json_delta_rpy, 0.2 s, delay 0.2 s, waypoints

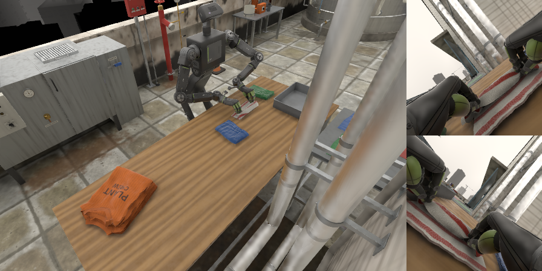R 450 -82 34, 65 10 -75, 74 16 66, 0, tips 15 39 125, 21 54 127, 3 52 126, -13 48 122, -28 50 110. L 441 73 41, 65 -13 -74, -73 14 -67, 0, tips 13 -44 124, 20 -50 125, 2 -56 127, -13 -48 122, -28 -50 110. Base. Camera 1288 -1254 1113, -54 49 -68, 70 71 -4

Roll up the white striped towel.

{"right": {"position": {"x": -8.3, "y": -0.9, "z": 2.3}, "rotation": {"roll": 0.0, "pitch": 7.7, "yaw": 0.0}, "grip": 0.24, "thumb": {"thumb_x": -0.6, "thumb_y": -11.3, "thumb_z": -1.3}, "index": {"index_x": 0.0, "index_y": 11.5, "index_z": -2.3}, "middle": {"middle_x": 0.8, "middle_y": 13.5, "middle_z": -0.9}, "ring": {"ring_x": 0.0, "ring_y": 16.4, "ring_z": 0.2}, "little": {"little_x": 0.0, "little_y": 16.6, "little_z": 0.0}}, "left": {"position": {"x": -6.8, "y": 0.9, "z": 2.7}, "rotation": {"roll": 0.0, "pitch": 10.5, "yaw": 0.0}, "grip": 0.20, "thumb": {"thumb_x": 2.0, "thumb_y": 15.1, "thumb_z": 0.1}, "index": {"index_x": 1.0, "index_y": -15.3, "index_z": 0.6}, "middle": {"middle_x": 2.2, "middle_y": -7.8, "middle_z": -2.0}, "ring": {"ring_x": 0.6, "ring_y": -15.0, "ring_z": -0.1}, "little": {"little_x": -0.2, "little_y": -14.0, "little_z": 0.0}}, "base": {"forward": 0.4, "left": 0.0, "turn_left": 0.0}}
